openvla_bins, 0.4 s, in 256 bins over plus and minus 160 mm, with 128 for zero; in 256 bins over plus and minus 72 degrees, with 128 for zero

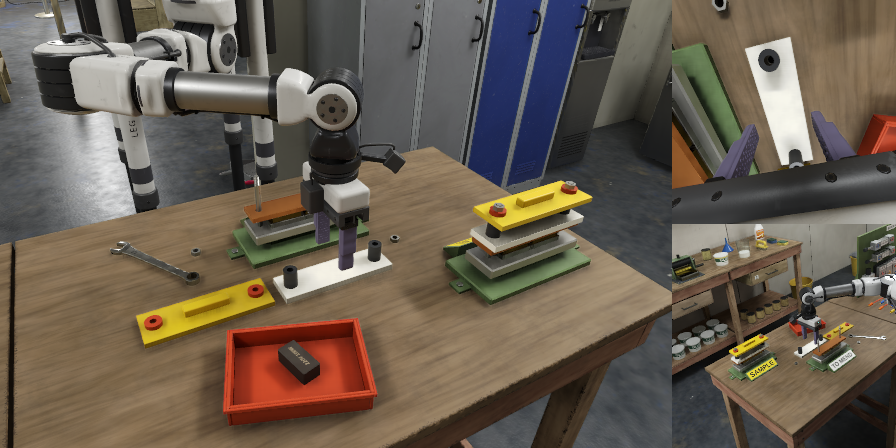R -3 35 736, -1 84 54, 47 48 -74, 63. Base. Camera 1343, 1 -84 -55

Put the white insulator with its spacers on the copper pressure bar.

128 135 132 128 128 128 147 128 128 128
